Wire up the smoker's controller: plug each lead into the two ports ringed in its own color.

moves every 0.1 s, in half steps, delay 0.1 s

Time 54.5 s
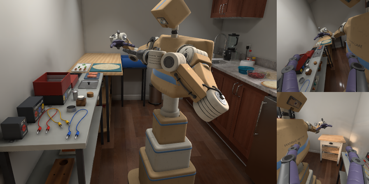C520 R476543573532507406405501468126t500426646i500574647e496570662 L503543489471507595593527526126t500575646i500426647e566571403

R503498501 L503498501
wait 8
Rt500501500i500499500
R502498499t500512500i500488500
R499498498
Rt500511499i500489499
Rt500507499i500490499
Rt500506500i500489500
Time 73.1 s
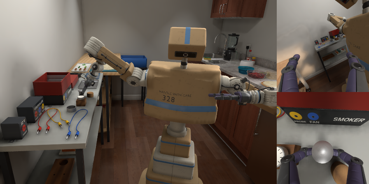C520 R403629567447585495490500600026t500478629i500520629e440540527 L590583454402507517518527595126t500575646i500426647e697610473

Rt500499500i500501500
Rt500497500i500503500
Rt500495500i500505499
Rt500488502i500512501
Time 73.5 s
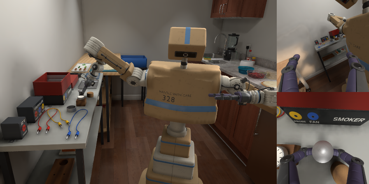C520 R403629567447585495490500600029t500476630i500522630e440540527 L590583454402507517518527595126t500575646i500426647e697610473

Rt500491502
Rt500495501i500507502
hold
R503496501
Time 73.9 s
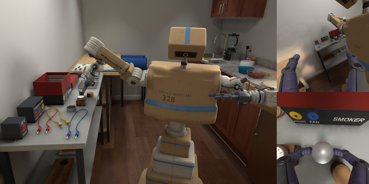C520 R403629567447585495490500600050t500466631i500532631e440540527 L590583454402507517518527595126t500575646i500426647e697610473

R503494501
R508486503
R515474504
R521462503e525470497
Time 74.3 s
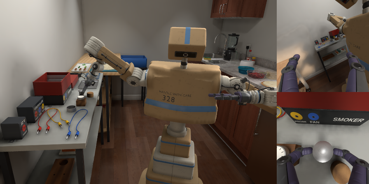C520 R404628567447585495490500599050t500466631i500533632e441540527 L589583454402507517518527595126t500575646i500426647e697610473

R526450503e542452500
R529446506e544454499
R527452505
R520464504
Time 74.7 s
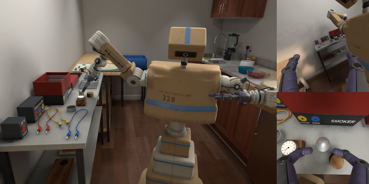C520 R409618567447585495490500600050t500466631i500533632e448531526 L590583454402507517518527595126t500575646i500426647e697610473

R511476504
hold
R501496502
hold
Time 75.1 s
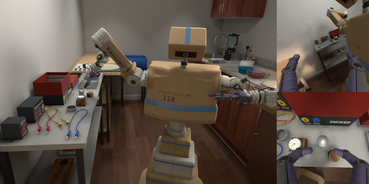C520 R412613568447585495490500600050t500466631i500533632e451528525 L590583454402507517518527595126t500575646i500426647e697610473

R501498502
Rt500506499i500494499
R501498497500496500500t500512499i500488499
R499500489500490500500
R498502479501484502500i500494499
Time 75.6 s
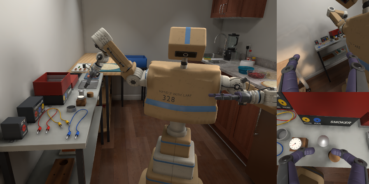C520 R412613567447585494488500599035t500474630i500526631e452528525 L590583454402507517518527595126t500575646i500426647e697610473

R498502468501476502500t500503500i500495500
R498502459501470502500i500497500
R496504455501466502500t500501500e512490503
R495504453501466502500t500499499i500497498e520484508
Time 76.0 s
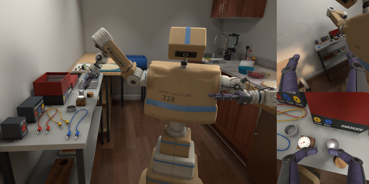C520 R411614558449584485469498595025t500479630i500520631e452528525 L590583454402507517518527595126t500575646i500426647e697610473

R497504453499466503500t500505497i500489495e512490506
R496504451499464503500t500501499i500496498
R496504451501464502500t500506498i500492497
R497502453501464502500t500499502i500506503
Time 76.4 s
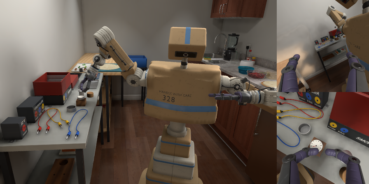C520 R410615547453584472445497583015t500481628i500513628e454526526 L590583454402507517518527595126t500575646i500426647e697610473

R496500451499464503500
R495500453499464503500
R495498453499464503500
R494498452499464503500
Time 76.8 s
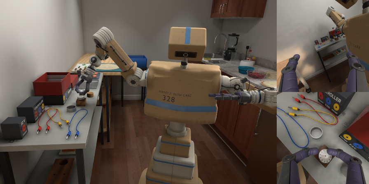C520 R409616536461583460424495565021t500481630i500518630e453527524 L590583454402507517518527595126t500575646i500426647e697610473

R496498451499466503500e504496505
R497498453499466503500e510490511
R497496453497464504500e503498507
R494496452497464504500e496506500
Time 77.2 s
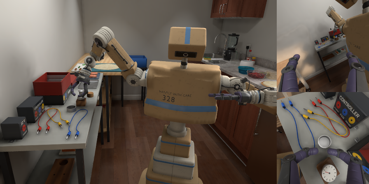C520 R408616524471582451410494542022t500481630i500519631e454526525 L590583454402507517518527595126t500575646i500426647e697610473

R493498450499466503500e491508495
R494500452499466503500
R495502453499464503500
R494506452497464504500
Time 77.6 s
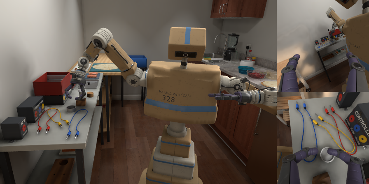C520 R407616513484582444402492516022t500481630i500519631e452528524 L590583454402507517518527595126t500575646i500426647e697610473

R496508451496466502500
R496512451496466502500
R494514452497464504500
R493516450497464504500
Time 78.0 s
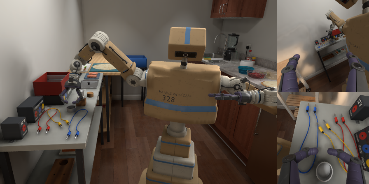C520 R406619501499580441401491489022t500481630i500519631e448532523 L590583454402507517518527595126t500575646i500426647e697610473

R496516451496466502500
R497516453498468501500
R496516455498470501500
R497514466496478502500
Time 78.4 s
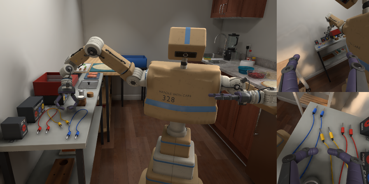C520 R405623490514580441407490464022t500481630i500519631e442539522 L589583454402507517518527595126t500575646i500426647e697610473

R499512476496484502500e486518507
R502510486498490501500e494506510
R502504495e499500507
R502500499e501498502
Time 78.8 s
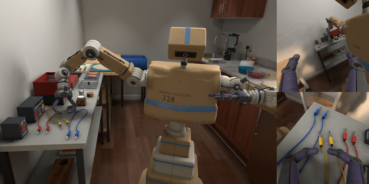C520 R405626485520579442412489454022t500481630i500519631e438544523 L589583454402507517518527595126t500575646i500426647e697610473

Re502498499
hold
hold
R503498501
R505502497
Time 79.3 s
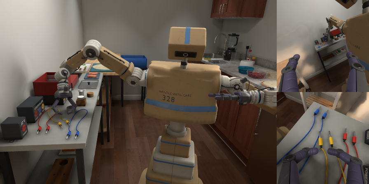C520 R405627485520579442412489454022t500481630i500519631e438543524 L589583454402507517518527595126t500575646i500426647e697610473

R506504495
R506504495501498502500
R507504497
R507506497
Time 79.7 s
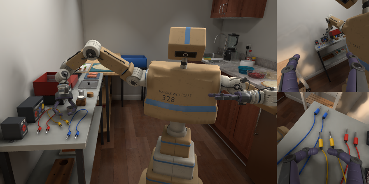C520 R406628483520579442412488454022t500481630i500519631e438543522 L589583454402507517518527595126t500575646i500426647e697610473

R506506495
R506504495
R505504496
R505506496
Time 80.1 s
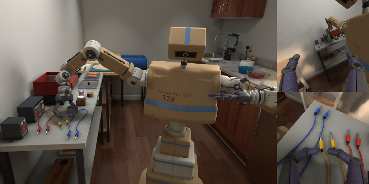C520 R407630482520579442412488454022t500481630i500519631e439544520 L589583454402507517518527595126t500575646i500426647e697610473

R505506497
R505506497
R505506496500498500500
R505506496
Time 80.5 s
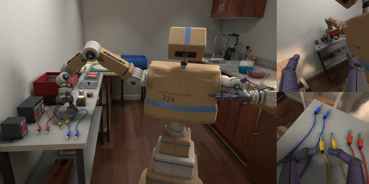C520 R408632481520579442412488453022t500481630i500519631e438545519 L589583454402507517518527595126t500575646i500426647e697610473

R505506497
R505506497
R505506497
R504506498
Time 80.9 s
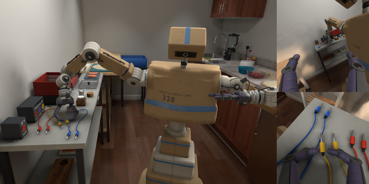C520 R408634480520579443413488453022t500481630i500519631e438546518 L589583454402507517518527595126t500575646i500426647e697610473

R502508499
R501496502
R501494502t500499501
hold
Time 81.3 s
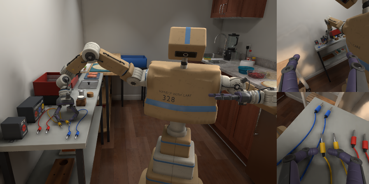C520 R409635479520579443413489453022t500481630i500519631e438546517 L590583454402507517518527595126t500575646i500426647e697610473

hold
hold
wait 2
R500492500
R500484500502500499500
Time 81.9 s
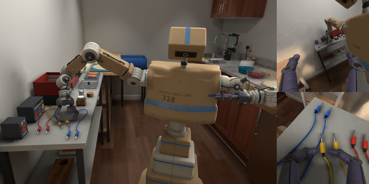C520 R409635479520579443413488453022t500480630i500519631e438546517 L589583454402507517518527595126t500575646i500426647e697610473

R499478498504500498500
R493476495506498495500
R486478489513498489500
R480484485517496485500
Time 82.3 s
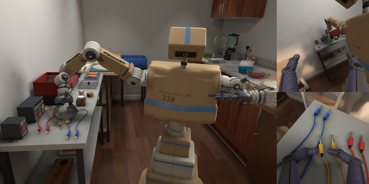C520 R408631479523581445413492452022t500480630i500519631e438545518 L590583454402507517518527595126t500575646i500426647e697610473

R476494483519494484500
R473502482519496484500
R478508486516498488500
R486508494510498493500
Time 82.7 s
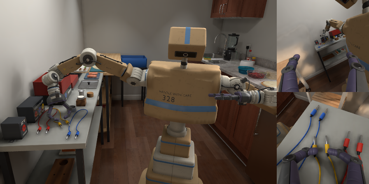C520 R403630475535584458415510449022t500480630i500519631e431556523 L589583454402507517518527595126t500575646i500426647e697610473

R495506498505498497500
R500506500
hold
hold
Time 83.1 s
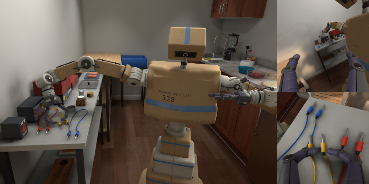C520 R401633474538585463416516449022t500480630i500519631e429564524 L589583454402507517518527595126t500575646i500426647e697610473

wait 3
R503494501
R504494500
hold
hold
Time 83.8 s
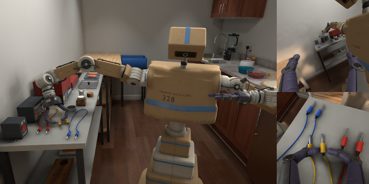C520 R401633474538585463416515449022t500480630i500519631e429563524 L589583454402507517518527595126t500575646i500426647e697610473

hold
R503500501
R503502501
R504504503
R504506503498502501500
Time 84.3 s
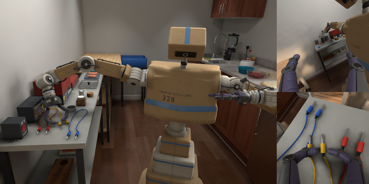C520 R401633474538585463416515449022t500480630i500519631e429563524 L589583454402507517518527595126t500575646i500426647e697610473

R503508501
R503508501
R502508504
R503496501
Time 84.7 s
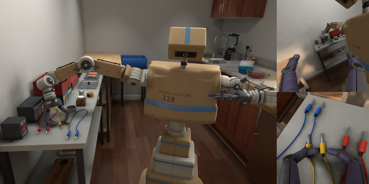C520 R401636473537585462415515449022t500480630i500519630e429564523 L589583454402507517518527595126t500575646i500426647e697610473

R504496503
hold
hold
hold
